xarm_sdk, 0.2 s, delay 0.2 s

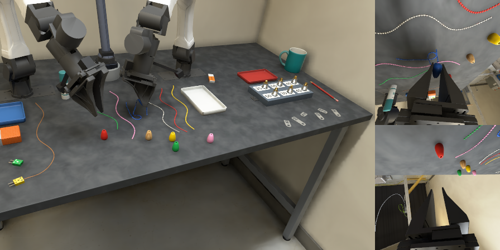R 390 -137 108, 63 43 -64, -54 84 3, 21. L 313 31 59, 14 -33 -93, 97 -14 19, 19. Camera 1101 -306 582, -69 44 -57, 46 88 12
right.set_servo_cartesian([390.2, -136.8, 107.6, 177.5, 49.9, -149.0])
right.set_gripper_position(238)
left.set_servo_cartesian([313.0, 30.9, 59.5, 168.2, 17.4, 78.4])
left.set_gripper_position(214)

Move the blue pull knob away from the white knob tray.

right.set_servo_cartesian([439.2, -183.9, 92.0, 179.3, 45.6, -163.5])
left.set_servo_cartesian([328.6, 38.4, 34.2, 175.7, -21.7, 61.5])
left.set_gripper_position(204)
